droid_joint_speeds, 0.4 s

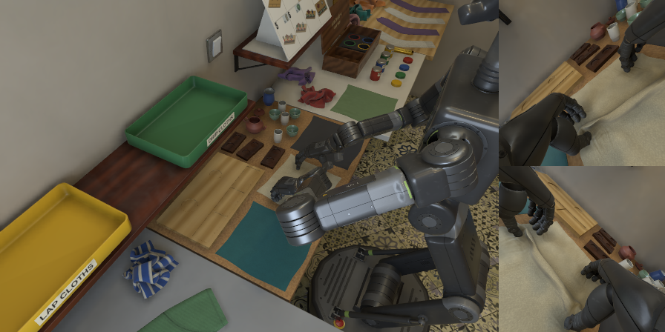R joints 15 28 -53 107 2 -64 49, 385 -85 14, 1 3 -100, 98 20 2, 86, tips 16 -3 124, 21 97 125, 4 98 125, -13 98 122, -27 95 107. L joints 61 35 -111 105 9 -58 96, 403 92 15, 3 -3 -100, -98 19 -3, 28, tips 15 -29 124, 21 -72 126, 4 -71 125, -13 -71 122, -27 -73 110. Torso joints 374. Base. Camera 109 885 1047, 34 -60 -72, -87 -49 0

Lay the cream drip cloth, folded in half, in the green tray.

[0.00, 0.00, 0.00, 0.00, 0.00, 0.00, 0.00, 0.00, -0.001, -0.019, -0.003, 0.000, 0.012, 0.000, 0.000, 0.017, 0.000, 0.000, 0.010, 0.000, -0.001, 0.006, -0.003, 0.00, 0.00, 0.01, 0.00, 0.03, 0.00, 0.01, 0.44, 0.000, 0.027, -0.002, 0.001, -0.002, -0.002, 0.000, -0.013, 0.000, 0.000, -0.009, 0.000, 0.000, -0.010, 0.000, 0.000, 0.000, 0.000, 0.000]
